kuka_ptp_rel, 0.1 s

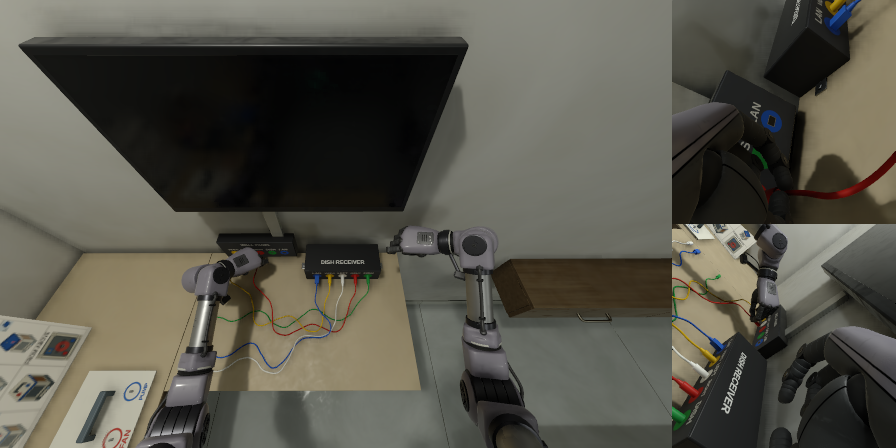R joints 24 15 101 66 -92 -68, 558 -189 197, 31 27 -91, 8 95 30, 10, tips 16 29 108, 22 64 109, 5 43 74, -11 40 66, -27 38 60. L joints 14 15 88 46 -62 -69, 581 287 49, 39 6 -92, -51 84 -16, 0, tips 13 -41 108, 21 -54 110, 5 -45 63, -12 -43 56, -28 -40 51. Torso joints 466. Base. Head 0 55. Camera 232 0 809, 57 0 -82, 0 -100 0

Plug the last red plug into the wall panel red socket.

R: PTP_REL {A1 0.05, A2 0.01, A3 -0.06, A4 0.01, A5 0.00, A6 -0.02}
R: GRIP(10.7)
L: PTP_REL {A1 0.42, A2 -0.14, A3 -0.44, A4 -0.08, A5 -0.04, A6 -0.11}
